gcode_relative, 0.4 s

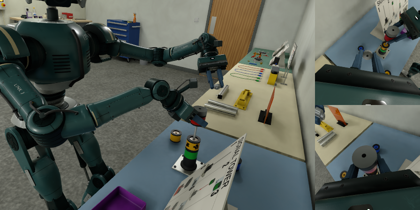R 616 81 209, 55 60 -57, 74 -68 0, 48. L 623 239 296, 48 -57 -67, -86 -45 -24, 27. Base. Camera 753 -576 549, -38 83 -42, 89 46 10

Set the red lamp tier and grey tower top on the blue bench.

T1 G91 G1 X-35.8 Y-31.2 Z19.6 A-0.2 B0.1 C2.3 S38.6
T2 G91 G1 X0.0 Y0.0 Z0.0 A0.0 B0.0 C0.0 S16.8
